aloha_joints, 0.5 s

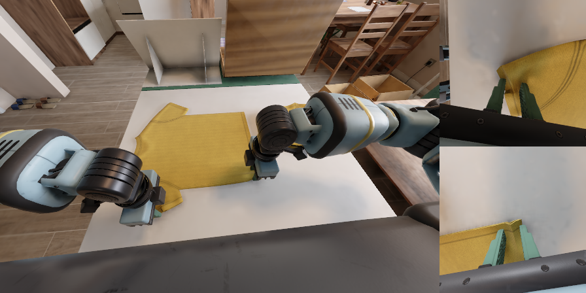R joints 112 40 -92 125 80 -88 -4, 398 -140 814, 0 0 -100, -100 1 0, 26. L joints 118 44 -102 140 79 -83 7, 321 155 815, 0 0 -100, 100 -2 0, 25. Torso joints 353. Base. Head -6 54. Camera 204 -7 1244, 58 -6 -81, -10 -100 0
[2.065, 0.760, -1.776, 2.451, 1.371, -1.447, 0.119, 0.23, 1.952, 0.699, -1.607, 2.182, 1.392, -1.530, -0.067, 0.23, 0.353, 0.000, 0.000, 0.000, -0.099, 0.948]

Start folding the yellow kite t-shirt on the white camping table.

[2.060, 0.759, -1.779, 2.437, 1.360, -1.443, 0.106, 0.11, 1.947, 0.698, -1.607, 2.160, 1.395, -1.524, -0.083, 0.11, 0.353, 0.000, 0.000, 0.000, -0.100, 0.948]
